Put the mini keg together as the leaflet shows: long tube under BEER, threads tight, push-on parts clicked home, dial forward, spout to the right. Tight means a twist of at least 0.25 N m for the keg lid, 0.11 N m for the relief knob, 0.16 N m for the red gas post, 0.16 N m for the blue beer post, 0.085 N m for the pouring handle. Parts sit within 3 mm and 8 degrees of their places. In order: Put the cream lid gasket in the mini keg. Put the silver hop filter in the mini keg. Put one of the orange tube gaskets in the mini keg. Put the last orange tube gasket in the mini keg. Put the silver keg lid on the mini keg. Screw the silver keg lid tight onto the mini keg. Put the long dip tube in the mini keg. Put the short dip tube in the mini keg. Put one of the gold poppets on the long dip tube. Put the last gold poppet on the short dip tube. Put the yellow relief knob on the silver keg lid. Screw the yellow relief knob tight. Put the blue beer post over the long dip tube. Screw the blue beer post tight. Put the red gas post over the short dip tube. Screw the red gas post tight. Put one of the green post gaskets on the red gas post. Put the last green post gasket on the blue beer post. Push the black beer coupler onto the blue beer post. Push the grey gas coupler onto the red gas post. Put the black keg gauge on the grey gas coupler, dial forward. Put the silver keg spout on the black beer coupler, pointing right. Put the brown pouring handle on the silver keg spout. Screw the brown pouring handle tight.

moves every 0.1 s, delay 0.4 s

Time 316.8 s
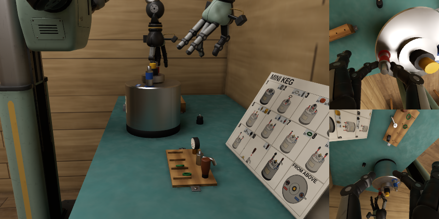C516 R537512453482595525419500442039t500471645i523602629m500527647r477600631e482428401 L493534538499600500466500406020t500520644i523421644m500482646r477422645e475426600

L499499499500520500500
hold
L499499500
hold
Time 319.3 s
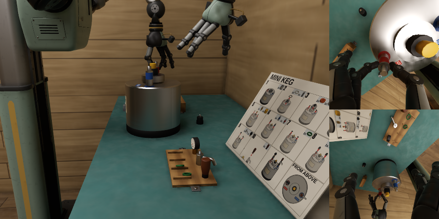C516 R536514452483596524418500443124t500428645i523602629m500570647r477599632e482429400 L493534537499600500430500429021t500520644i523421645m500481646r477422645e474424599

R483546481494514497500t500503500m500496500e494531476 L500498500t500503500m500499499
R483546482494514497500m500496500 L499493500t500507500i500492496m500495499r500492496
R483547482494515498500t500503500m500496500e495531483 L499486501i500486492m500493500r500484491
R483546482494515498500t500503500m500496500e495530485 L501479503i500486492m500495500r500483491
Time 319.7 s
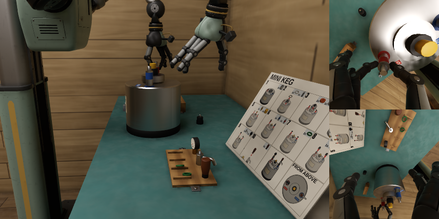C516 R531529446490597521410500457114t500433645i523602629m500564647r477599632e479438390 L493534537499600500429500429025t500521645i523421645m500479647r477422645e474424599

R482547482494514498500t500503500m500496500 L505474506500499500500i500487491m500498500r500487492
R483546482493514499500t500503500m500496500 L511478510501490501500t500503500i500489492m500498500r500490492
R483547482493514499500t500503500m500496500e500529496 L517485514503479503500i500491493r500493494
R485544483494514499500t500503499m500496500 L526490521503471506500
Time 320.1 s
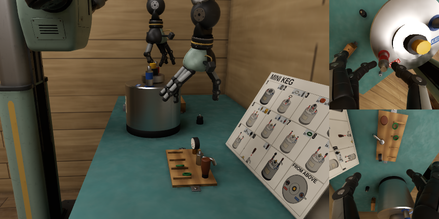C516 R524552436498599513402500481105t500436646i523602629m500559647r477599632e476451381 L494527538500600500429500429037t500528645i523408638m500473646r477406636e472421600

R486542484494513500500t500503499m500496500e500526498 L534491527503465507500e505503497
R489534489496509500500t500503500m500495500e501524500 L537491531503463508500t500501500
R492527493497506500500t500504500m500495500e501520501 L538490531502463508500i500499499
R496520497t500504500m500495500e503513503 L537490531501463508500
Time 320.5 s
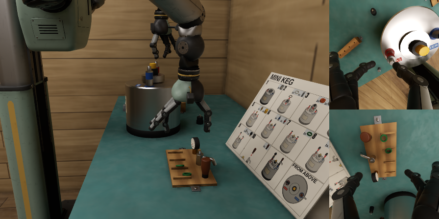C516 R517573428500600503400500502097t500440645i523602629m500555647r477599632e475463378 L503520545493600502458499409040t500530645i523399630m500472646r477398630e469420601

R498514500t500504500m500495500e504508504 L536491531500463508500
R498507500t500504500m500495500e503503503 L536492531498464508500e512509488
R499502500t500504500m500495499 L536491531497464507500e513509485
Rt500504500m500495497 L534490529497466506500e514512485
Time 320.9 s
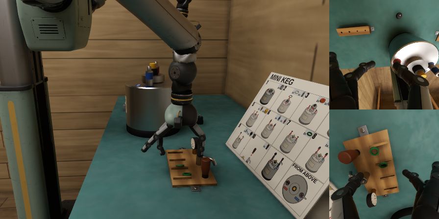C516 R515584425500600500400500510089t500443645i523602629m500550647r477599632e475471379 L518517557481598498507499400041t500530645i523398629m500472646r477398630e473422600

Rt500505500m500495495 L531491527496469505500e514511484
Rt500505500m500495493 L522494520497477503500
Rt500505500m500495493 L512497512498486501500
Rt500504500m500496493 L504499505
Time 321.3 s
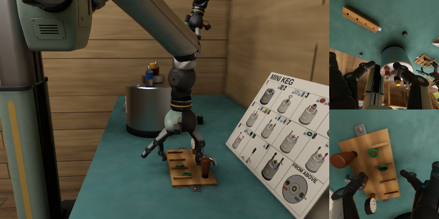C516 R515586425500600500400500509078t500447645i523602629m500542645r477599632e475472379 L536513571475594479563500423041t500530645i523397629m500472646r477398630e478427595

Rt500504499m500496493 L500499502500499500500
Rt500504497m500496493
Rt500504497m500495496
Rt500505495m500495498
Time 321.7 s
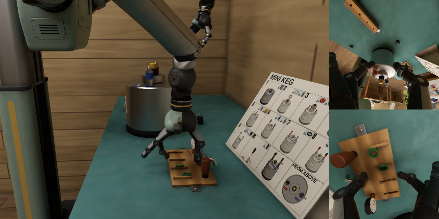C516 R514586425500600500400500509066t500452645i523602629m500536636r477599632e475472379 L542511575477593472576500435041t500530645i523397629m500472646r477398630e481429592

Rt500505493m500495499
Rt500506492
Rt500505492m500495500
Rt500504493m500495500
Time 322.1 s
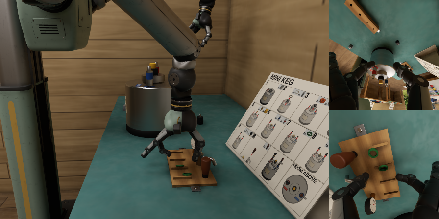C516 R515586425500600500400500509056t500457642i523602629m500531631r477599632e475472379 L542512575477593472576500435041t500530645i523397629m500472646r477398630e481429592

Rt500503494m500495500
Rt500503497m500495500
Rt500504499m500495500
Rm500495500
